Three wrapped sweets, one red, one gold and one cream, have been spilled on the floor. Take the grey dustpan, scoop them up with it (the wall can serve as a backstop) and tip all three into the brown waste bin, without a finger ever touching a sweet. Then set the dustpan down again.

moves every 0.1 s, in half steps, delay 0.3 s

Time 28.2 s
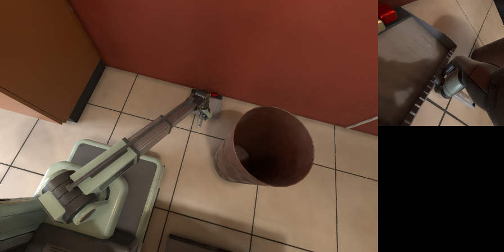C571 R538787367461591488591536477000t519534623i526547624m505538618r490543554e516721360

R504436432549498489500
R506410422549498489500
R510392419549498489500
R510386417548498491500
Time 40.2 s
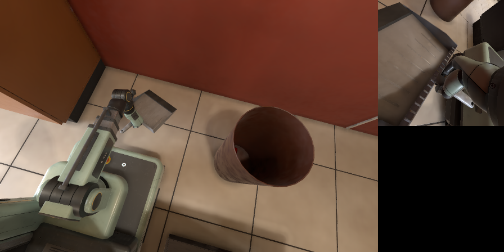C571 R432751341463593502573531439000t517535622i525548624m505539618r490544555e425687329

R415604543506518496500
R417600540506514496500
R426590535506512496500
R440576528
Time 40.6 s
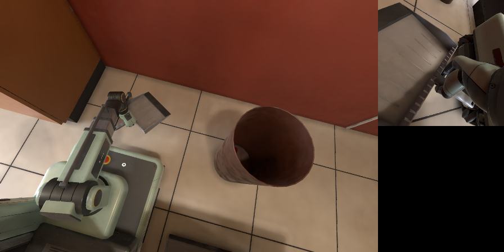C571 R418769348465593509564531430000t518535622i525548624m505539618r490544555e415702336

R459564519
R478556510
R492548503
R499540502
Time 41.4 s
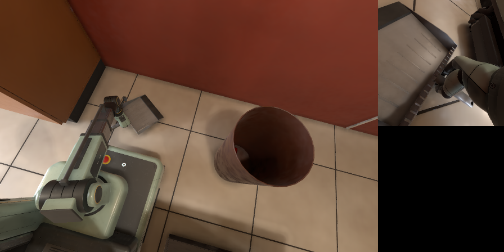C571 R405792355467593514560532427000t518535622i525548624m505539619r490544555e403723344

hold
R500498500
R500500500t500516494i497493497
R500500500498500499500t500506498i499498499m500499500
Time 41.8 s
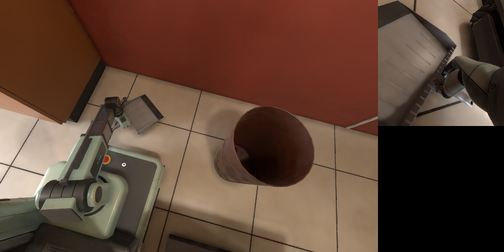C571 R405794355467593514560532427000t518535622i525548624m505539619r490544555e403724344

Rt500499500i500501500m500501500r500500501
Rr500500501
Rt499500500i500501500m500501500r500500501
Rt499500500m500501500r500500499
Rt499498500i500502500m500503500r500500499
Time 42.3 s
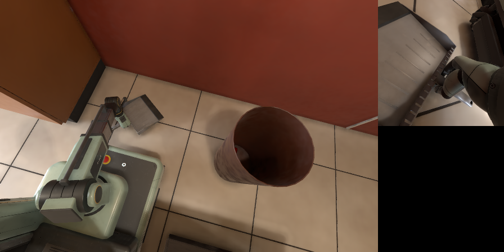C571 R405794355467593514560532427000t519533623i525550624m505540619r490544555e403725344

Rt499493500i502510500m500513502r500498502
Rt498488501i500519500m500524504r500497506
Rt498487501i500522500m501524505r500498507
Rt498487501i496524499m501520504
R500502500t499492501i497514500m501512502r501499504
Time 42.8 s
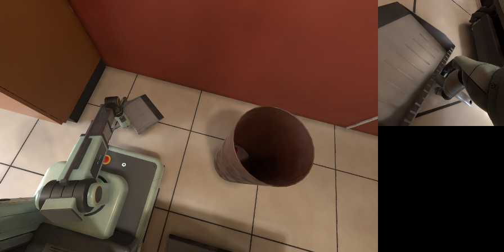C571 R405794355468594513560531426009t517528623i526556624m505549620r490543556e403725344

Rt499497501i498503501r501500505
Rt500501500i500499502r500500506
R500500500t500500499i500500502m500503500r500500506
R500486500t500498500i501504501m500504500r500499506
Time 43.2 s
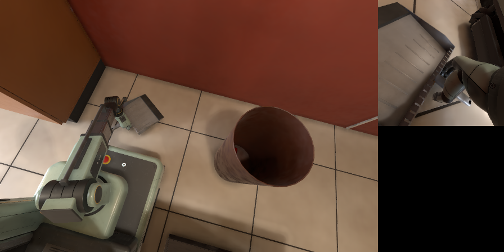C571 R405793355468594513560531427047t515514624i523579624m506574625r490541562e403724344

R503464499t500498500m500504500r500499505
R505434498i501502500
R508406497m500502500r500500499
R505386498t500496500i500503500m500505500r500500496
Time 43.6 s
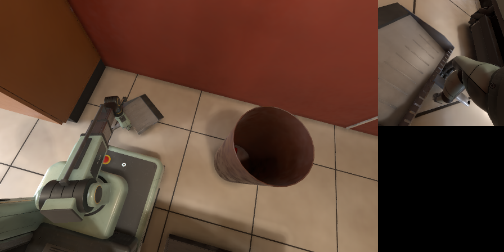C571 R405792355468594513560531426050t515514624i523580626m506578625r490540568e403724344

R502374501t500493500i500507500m500508500
R497374501
R495378502
R493394501
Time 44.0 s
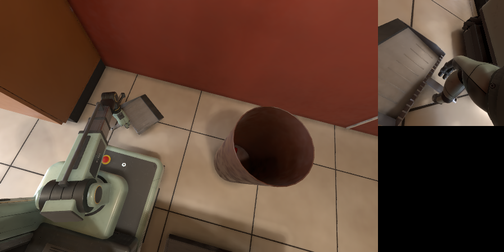C571 R406777355468594513560531427056t515512624i524582626m506582625r490540567e404713343

R493412501
R495436502
R497458503
R499476502
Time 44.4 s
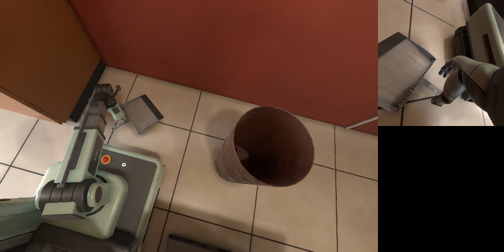C571 R405758355468594513560531427065t515507624i524587626m506587625r490540566e403696342

hold
hold
hold
hold
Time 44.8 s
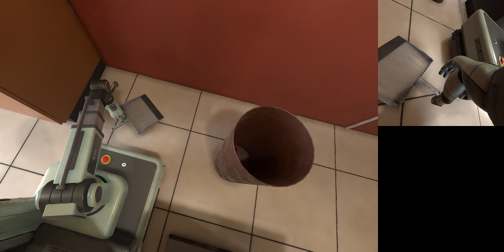C571 R405751355468594513560531426066t515507624i524587626m506587625r490540566e403690342

hold
hold
hold
hold
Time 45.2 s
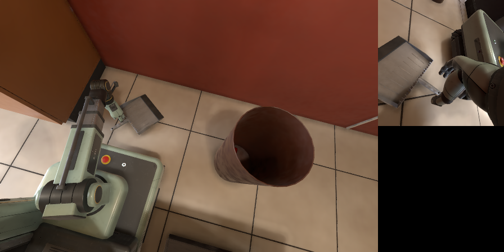C571 R405751355468594513560531426066t515507624i524587626m506587625r490540566e403689342

hold
hold
hold
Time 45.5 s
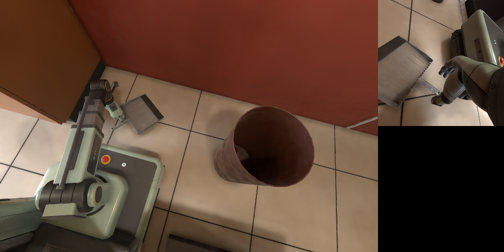C571 R405751355468594513560531426066t515507624i524587626m506587625r490540566e403689342

hold
hold
hold
hold
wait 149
done
